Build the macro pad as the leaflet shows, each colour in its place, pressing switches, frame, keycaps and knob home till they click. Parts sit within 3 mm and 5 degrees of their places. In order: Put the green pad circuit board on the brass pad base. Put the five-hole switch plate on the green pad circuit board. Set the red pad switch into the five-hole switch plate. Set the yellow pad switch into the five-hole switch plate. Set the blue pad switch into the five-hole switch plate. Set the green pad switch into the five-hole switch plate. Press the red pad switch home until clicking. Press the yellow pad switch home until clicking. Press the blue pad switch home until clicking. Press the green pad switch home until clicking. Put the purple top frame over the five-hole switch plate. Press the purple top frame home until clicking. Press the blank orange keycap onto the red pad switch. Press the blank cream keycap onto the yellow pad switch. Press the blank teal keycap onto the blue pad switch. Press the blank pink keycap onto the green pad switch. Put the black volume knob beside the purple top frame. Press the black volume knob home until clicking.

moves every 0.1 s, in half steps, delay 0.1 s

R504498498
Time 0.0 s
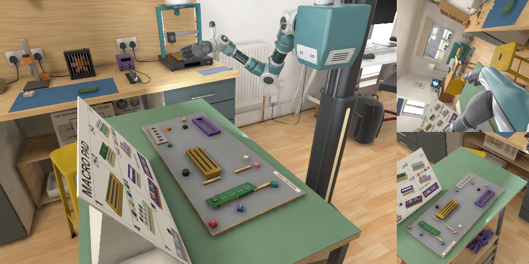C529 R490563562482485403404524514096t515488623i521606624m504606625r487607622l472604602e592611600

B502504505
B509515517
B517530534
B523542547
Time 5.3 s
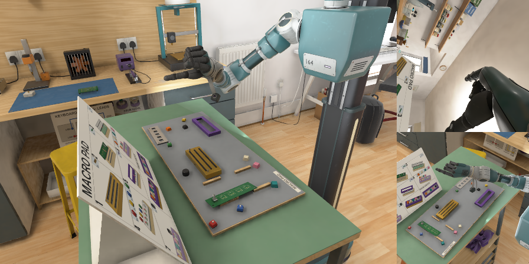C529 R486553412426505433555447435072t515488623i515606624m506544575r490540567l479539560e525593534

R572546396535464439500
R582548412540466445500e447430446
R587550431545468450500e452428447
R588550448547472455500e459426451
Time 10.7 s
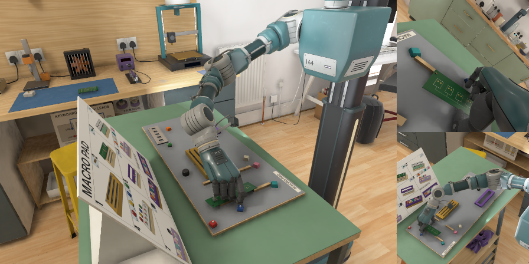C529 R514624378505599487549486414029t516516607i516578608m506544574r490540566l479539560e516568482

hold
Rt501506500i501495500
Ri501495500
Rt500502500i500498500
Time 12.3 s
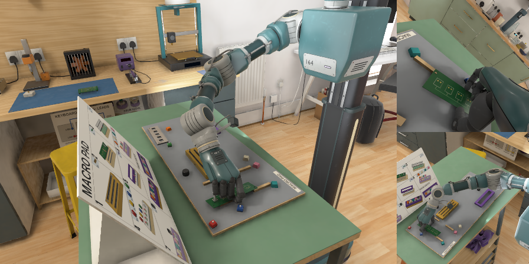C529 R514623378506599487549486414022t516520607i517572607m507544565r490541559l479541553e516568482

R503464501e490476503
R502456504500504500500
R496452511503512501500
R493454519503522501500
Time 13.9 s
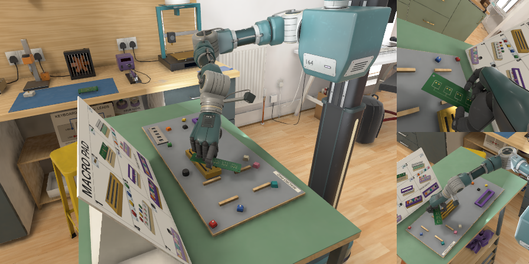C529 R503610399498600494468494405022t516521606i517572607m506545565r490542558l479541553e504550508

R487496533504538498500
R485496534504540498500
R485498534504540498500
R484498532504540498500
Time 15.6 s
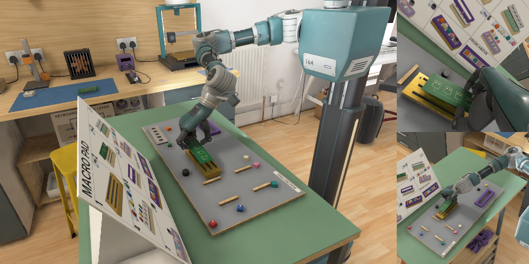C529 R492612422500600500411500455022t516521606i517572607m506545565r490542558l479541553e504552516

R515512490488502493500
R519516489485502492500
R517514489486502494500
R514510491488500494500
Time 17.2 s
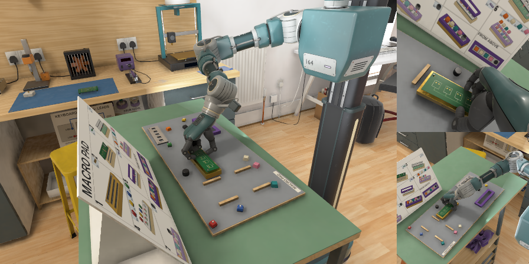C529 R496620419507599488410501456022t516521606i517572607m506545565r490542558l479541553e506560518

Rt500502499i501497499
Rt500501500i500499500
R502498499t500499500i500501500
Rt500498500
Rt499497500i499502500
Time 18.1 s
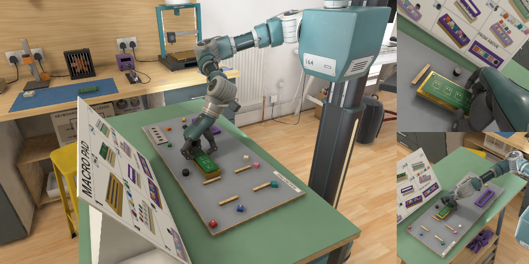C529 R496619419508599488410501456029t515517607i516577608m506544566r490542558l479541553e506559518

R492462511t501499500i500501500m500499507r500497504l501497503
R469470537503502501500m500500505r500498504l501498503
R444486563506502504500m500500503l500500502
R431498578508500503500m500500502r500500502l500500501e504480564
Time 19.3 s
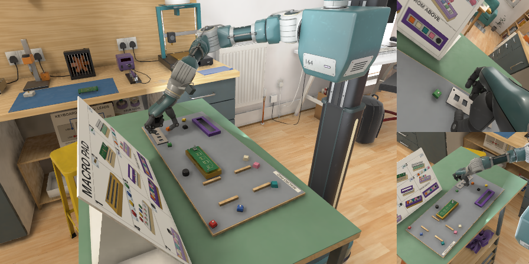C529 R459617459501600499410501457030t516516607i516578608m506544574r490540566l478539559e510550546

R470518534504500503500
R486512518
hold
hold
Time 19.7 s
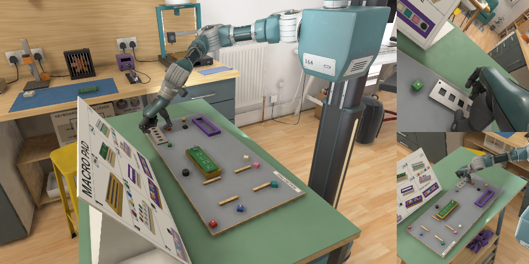C529 R455619463500600500410500457030t516516607i516578608m506544574r490540566l478539559e510550548

hold
hold
R503514496
R504528494
R505532496
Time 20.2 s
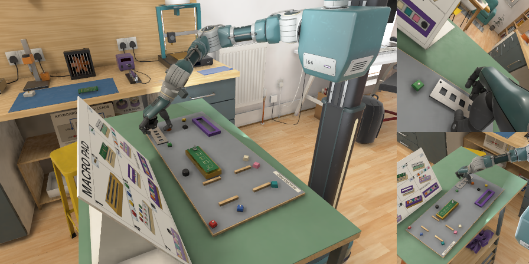C529 R455622463500600500410501457030t516516607i516578608m506544574r490540566l478539559e510552547

R504524498
R502514499
R502506499
hold
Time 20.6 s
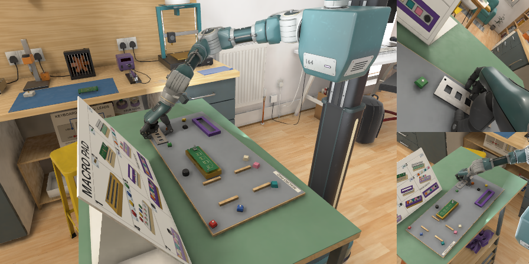C529 R455625463500600500410500457030t516516607i516578608m506544574r490540566l478539559e510553546

Rt500503499i500497500
Rt501505499i501495500
hold
Rt501505500i501495500
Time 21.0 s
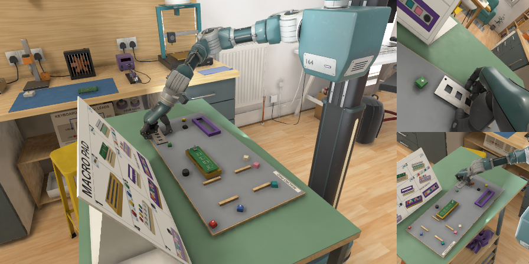C529 R454625463500600500410500457025t517519606i517575607m506544574r490540566l478539559e510553546

hold
Rt500498500i500500501
Rt499500500i500498500m500500499r500500499
Rt500502499i500497499m500500497r500500497l501500497
Rt500503500
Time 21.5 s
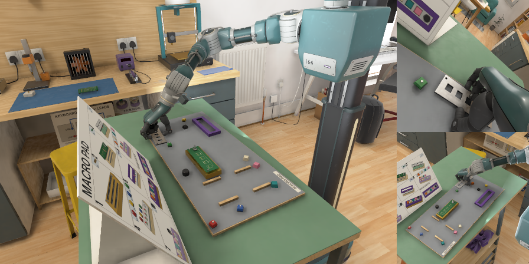C529 R455625463500600500409500457023t516520606i517574607m506544573r490540564l479539558e510553546

Ri500496500m500500497r500500497
Rt500503500m500500497r500500497l500500498
Rm500500497l500500498
Rt501504499i501496499m500500497r500500497l500501498
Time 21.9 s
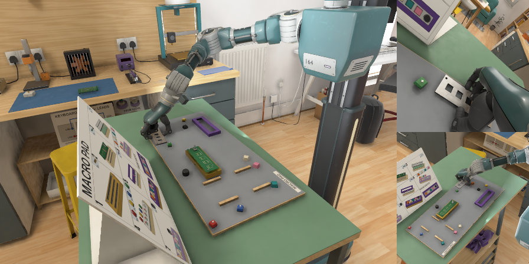C529 R455625463500600500409500457023t516521606i517573607m507544569r490540561l479539555e510553546

R504500500
R504482500m500500497r500501498l500501498
R505458497
R512432488
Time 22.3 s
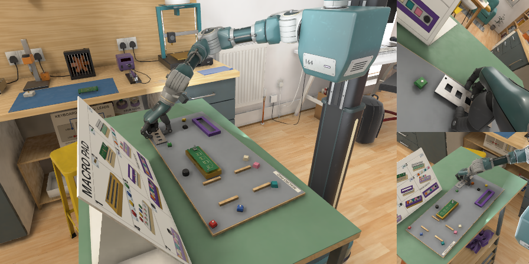C529 R455622463500600500410500457022t517521606i517573607m507544565r491541558l479540553e510552547

R524424475m500501499r499501499l500501499
R542440453e489474483
R561466433500498500500
R572486419
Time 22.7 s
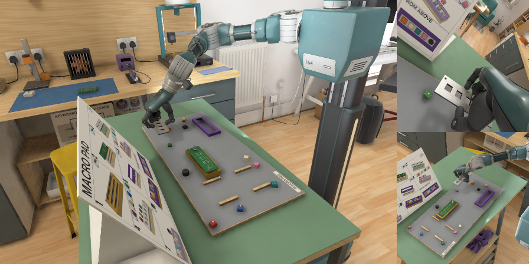C529 R463610454500600500410500457023t517521606i517573607m507545564r490542557l478541552e508548544

R574494418
R574496418e485506436
R574496418500498500500e486500429
R572496419
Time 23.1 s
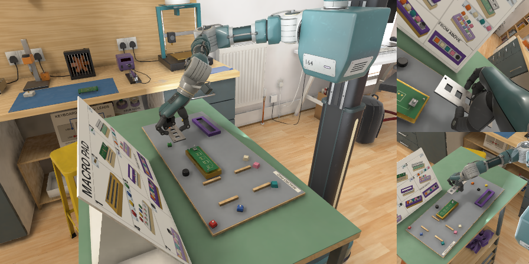C529 R478609437500600500410500456023t517521606i517573607m507545564r490542557l478541552e505548530

R569498422
R565502428500498500500
R560508436
R548512448e502508444
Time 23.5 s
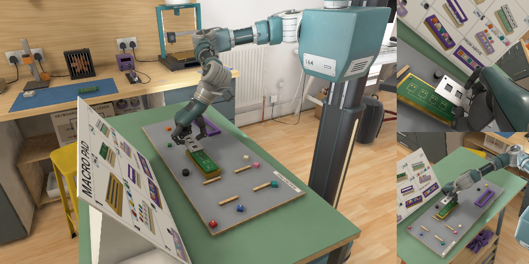C529 R491610421500600501411500455023t517521606i517573607m507545564r490542557l478541552e504551515

R535512461
R519506480
hold
hold
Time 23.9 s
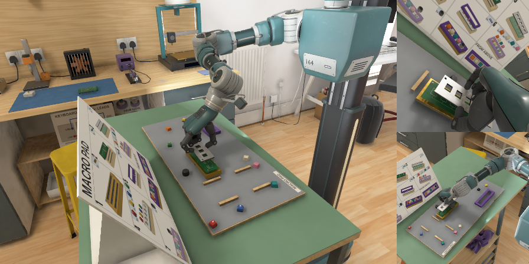C529 R496611416500600501411500455023t517521606i517573607m507545564r490542557l478541552e505552510

hold
hold
R508502494498498501500
R514502489495496503500
R516502488495494503500
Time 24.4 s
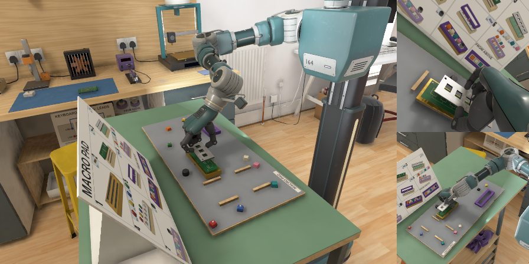C529 R496612416500600499411500454023t517521606i517573607m507545564r490542557l478541552e505553509

R515502490495494503500
R510506493
R505510497
R502514499
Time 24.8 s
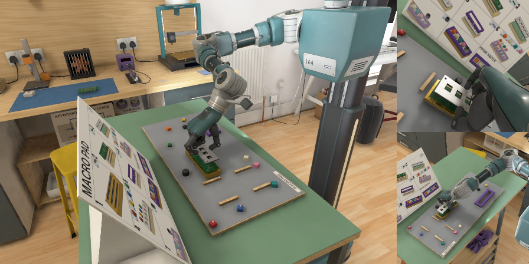C529 R498613414498600496413497452023t517521606i517573607m507545564r490542557l478541552e505554509

R502516499
R502516499
R503516501
R503512501
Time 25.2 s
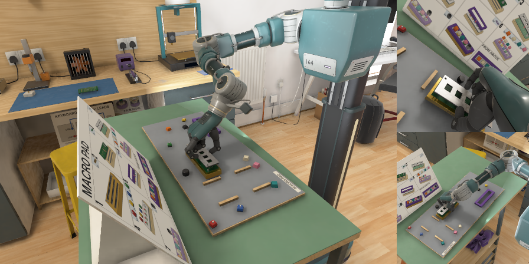C529 R498616414499600496413497452023t517521606i517573607m507545564r490542557l478541552e505556509

R502508499
R502508499
R504508498
R504506498
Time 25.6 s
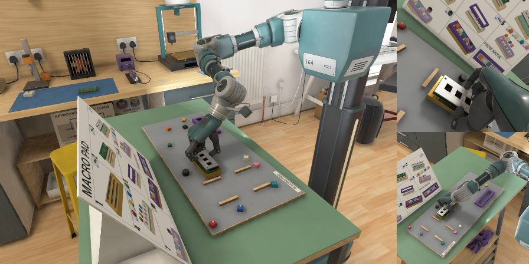C529 R498618414499600496413497452023t517521606i517573607m507545564r490542557l478541552e506557509

R502506499
hold
R503502501
hold
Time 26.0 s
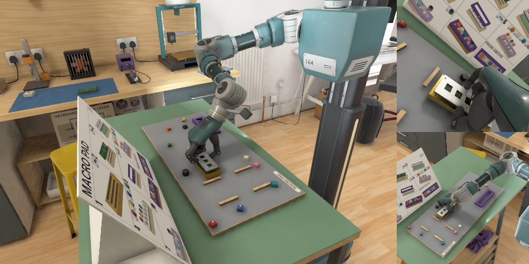C529 R498619414498600496413497452023t517521606i517573607m507545564r490542557l478541552e506558509

hold
Rt499502500i500498500
R503500501t500499500i500499500
Ri500501500
Rt500498500i500502500
Rt498498500i500503500
R504498498t500497500i500503500
R504496498t500497500m500499503r500500502l500499502
R503492496t500502500i499497501m500499510r500499509l501498508
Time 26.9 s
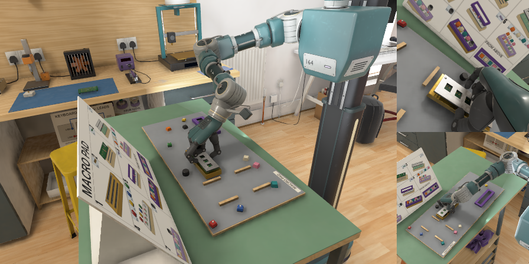C529 R498619414499600496412497452028t517518606i517576607m507545564r490542558l478541552e506558509

R503480492t500505500i500496501e497486495
R504470480497498499500t500505500i500495501e498482486
R504478449490494494500t500504500i500495500r500500501l500500501e501494475
R503492419484492490500t500502500i500495500e508510456
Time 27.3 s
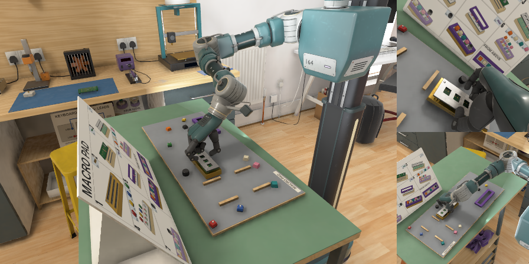C529 R499615411499600495413497451021t517522606i517572608m507544574r490541566l479539560e505555506

R504502403480492487500e512518443
R505504400480492487500t500502500i500498500
R506502402480490487500t500501500
R504502403482490486500t500501499i500497499m500500499r500500499l500500499
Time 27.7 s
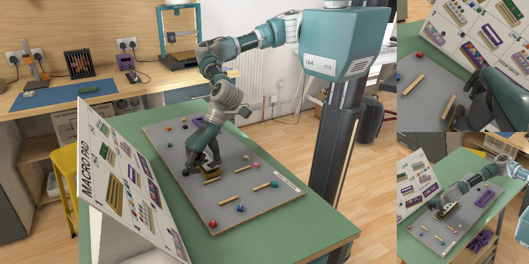C529 R499615390510598482416498446016t517524607i517568608m507544574r490540566l479539560e509559494

R504502403482492486500t500501500i500500499m499500500r500499500l501500500
R505506404482492486500t501502500i500501500e531516432
R505510413483494488500m500500501r500500501e532512433
R503512423487494491500t500501500
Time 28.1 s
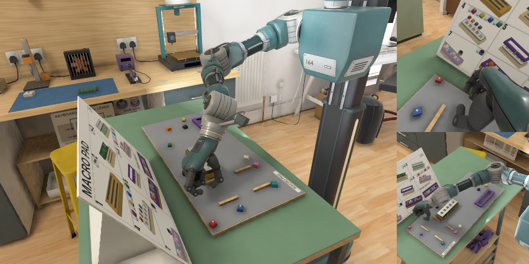C529 R500616370521593472419500441014t517526606i517568607m506544574r490540566l479539560e515562480

R504514440489496492500
R503512456491498495500
R502508477
hold
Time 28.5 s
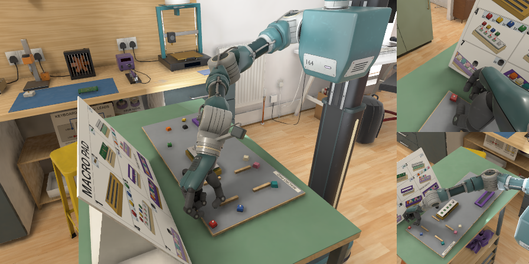C529 R501619358527590466421501439014t517527606i517568608m506543575r490540566l479539560e521564472

hold
R503500501500500500500
R503500501
hold
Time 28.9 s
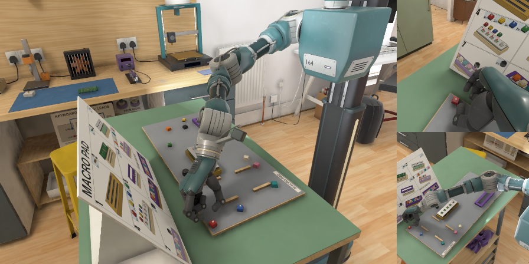C529 R501619358527590466421500439014t517527606i517568608m506543575r490540566l479539560e521565471

hold
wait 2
R502498504
hold
hold
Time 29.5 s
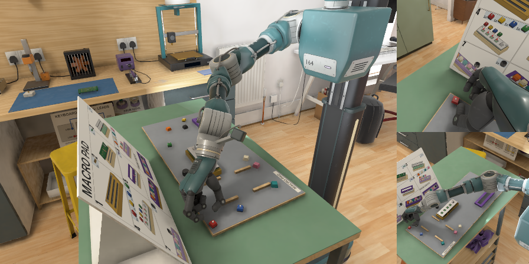C529 R501619358527590466421500439014t517527606i517568608m506543575r490540566l479539560e520565472

hold
R505506493
R510514489
R512520488
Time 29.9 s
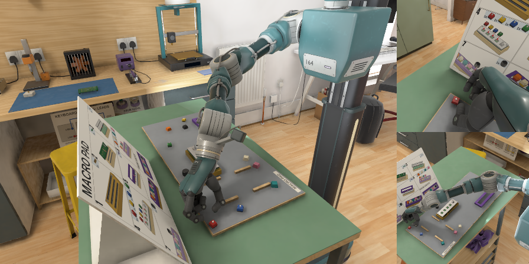C529 R502620357527590466421500439014t517527606i517568608m506543575r490540566l479539560e522565470

R509520491
R508518494
R508514494
hold
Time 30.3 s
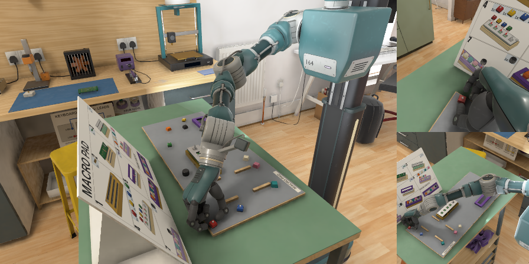C529 R503624355527590466421500439014t517527606i517568608m506543575r490540566l479539560e524567468

hold
hold
Rt501505500i501495500
hold
Ri500495500
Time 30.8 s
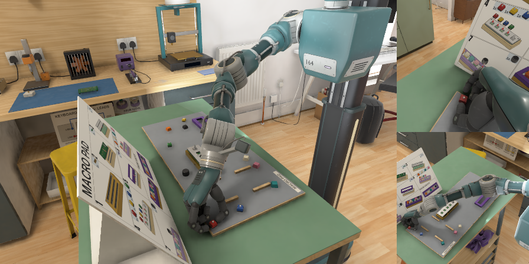C529 R503625355527590466421500439009t518530606i518564608m506543575r490540566l479539560e524567468

Ri500495500
Ri500495500
Rt500501500i501495500
Rt500503500i501495500
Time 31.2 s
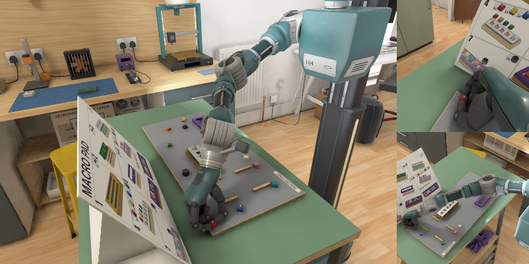C529 R503625355527590466421500439004t518532606i518559608m506543575r490540566l479539560e524567468

Ri500499500
Rt500501499i500498499m500500499r500500499l500500499
Rt500503497i500496497m500500497r500500497l500500497
Rt500503498
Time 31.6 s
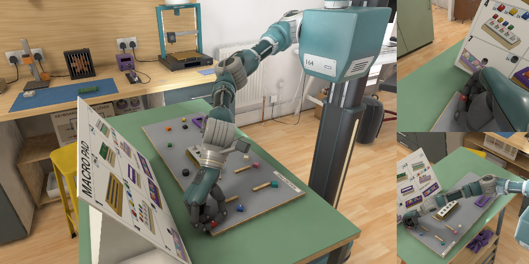C529 R503624355527590466421500439003t518533606i518558608m506544573r490540565l479539559e524567468

Rt500504498i501495498m500500497r500500497l500500497
Rt500503499i501495498m500500497r500500497
R503500501t500502499i501496499m500500497r500500497l500500498
Rm500500497r500501498l500501498
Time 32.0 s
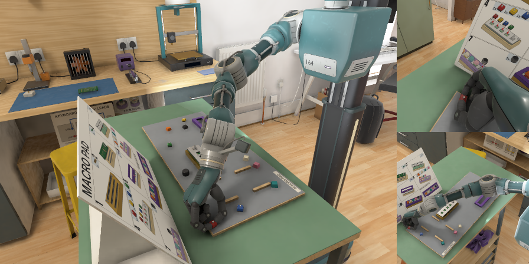C529 R503624355527590466421500439003t518533607i518558608m506544569r490540561l479539555e524567468

R503490501
R503470501l500501500
R502448514500502500500
R502436537500504500500e461470543
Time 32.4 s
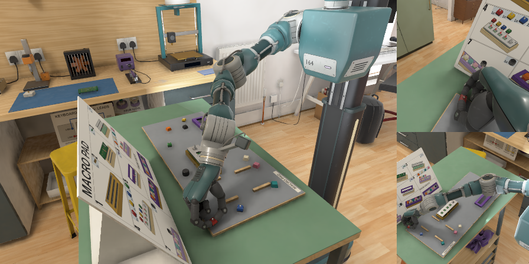C529 R503619355527590466421500439003t518533607i519558609m506544567r490541560l478540555e522565470

R500446564500508500500e452476570
R499470589500510500500e451492592
R499490605499510498500e456504601
R501496608499510498500t500503498i501496497e465506601
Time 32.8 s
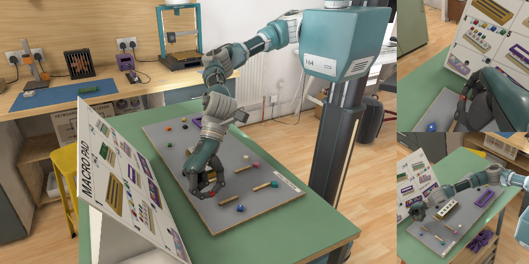C529 R502611372524590464417500445003t518533607i519558609m506544567r490541560l478541555e512562488

R502498606500510500500i501495497m500500499r500501499l501500499e474506599
R501498604502510499500t500504498m500501498r500501498e482506595
R500502598502510499500l500500498e488504590
R501508589502508499500r500501498e493504583
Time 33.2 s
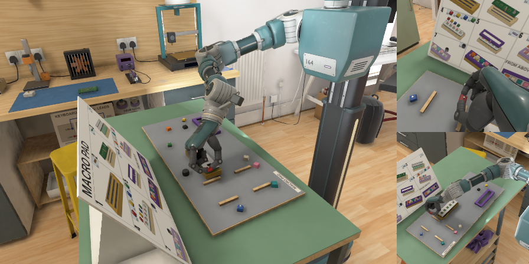C529 R501611394521590462413500451003t518533607i519558609m506544566r490542559l479541553e507563508

R503512574502506499500m500500499l500501499e498504570
R503514556502504499500
R501510535500502500500t500503498
R502506514t500502499i500496498m500500501r500500501l500499501
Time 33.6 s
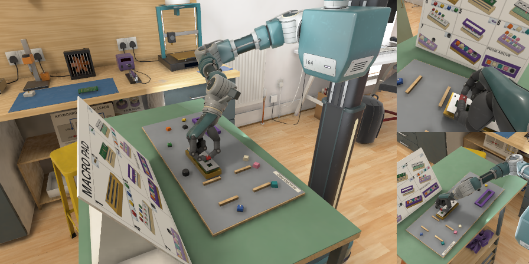C529 R501613407520590461411500455003t518533607i519558609m506544565r490542558l478541552e507565520

R504500503m500500502r500499502
Rl501499502
Rm500499502
R503500496503500501500
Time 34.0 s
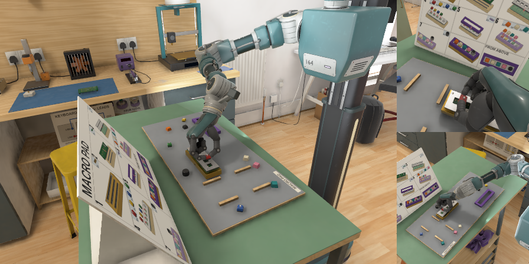C529 R501613407520590461411500454003t518533607i518558608m506544567r490541560l479540554e507565521

R506504490506500504500
R509506487508500507500
R511506486509500509500
R508506489506500508500
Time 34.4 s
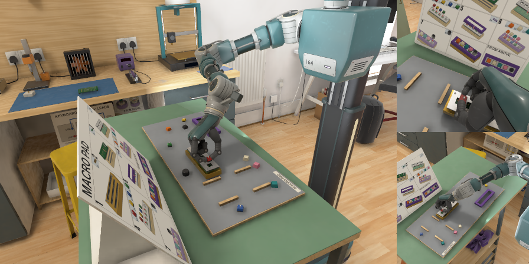C529 R502615405516593466411499454003t518533607i518558608m507543568r490541560l479540554e507565516

R505508493
R502510499
R503508501
R503508501
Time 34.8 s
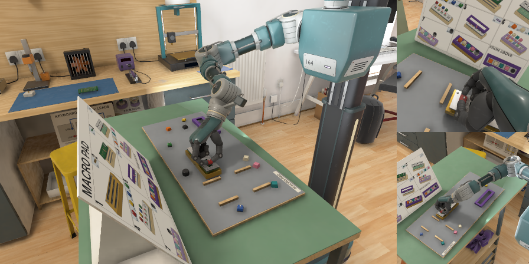C529 R502616405515593467411498454003t518533607i518558608m507543568r490541560l479540554e508566515

R502506499
R502506499
R504504498
R504504498
